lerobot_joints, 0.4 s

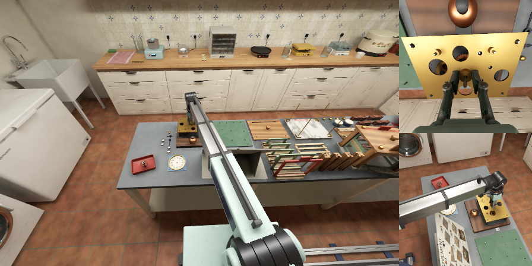R joints -13 86 189 189 0 -85 13, 865 188 108, 0 0 -100, 0 100 0, 28. Torso joints 711. Base. Head -2 48. Camera 35 167 900, 67 -3 -74, -4 -100 0
{"j1.pos": -13.0, "j2.pos": 85.6, "j3.pos": 188.7, "j4.pos": 188.7, "j5.pos": -0.1, "j6.pos": -85.3, "j7.pos": 12.8, "grip.pos": 29, "t1.pos": 711.0, "forward.pos": 0.0, "left.pos": 0.0, "turn_left.pos": 0.0, "pan.pos": -2.5, "tilt.pos": 47.6}

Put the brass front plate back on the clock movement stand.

{"j1.pos": -13.0, "j2.pos": 85.4, "j3.pos": 188.4, "j4.pos": 188.4, "j5.pos": -0.1, "j6.pos": -85.2, "j7.pos": 12.8, "grip.pos": 43, "t1.pos": 711.3, "forward.pos": 0.0, "left.pos": 0.0, "turn_left.pos": 0.0, "pan.pos": -2.5, "tilt.pos": 47.6}
